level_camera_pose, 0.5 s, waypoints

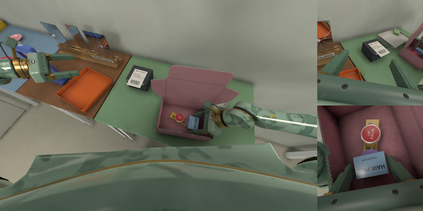R 171 532 163, -50 85 13, 27 1 96, 74. L -349 350 352, 82 35 46, 49 0 -87, 90. Base. Camera 576, 0 90 43, 100 0 0
R543633291450585513527501596074 L413588338582535546549500413090 B500500500

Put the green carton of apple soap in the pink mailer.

R547620290450586512525501597074
